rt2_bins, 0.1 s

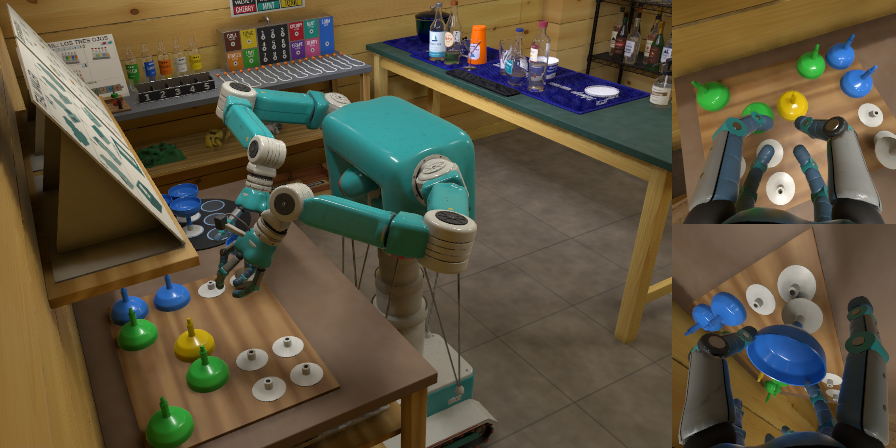R 473 84 138, 43 18 -89, -38 92 0, 76, tips 0 -46 123, 84 0 117, 0 43 123, -85 0 117. L 570 292 182, 60 -21 -77, 28 -85 45, 36, tips 0 25 123, 25 0 123, 0 -25 123, -24 0 123. Base. Camera 796 1289 871, -37 -79 -49, -89 45 -5

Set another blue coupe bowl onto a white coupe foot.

0 125 104 129 128 128 116 132 128 128 128 127 128 128 128 128 128 129 128 128 131 116 126 128 128 128 182 128 128 128 128 128 128 128 128 128 128 128 128 128 128 128
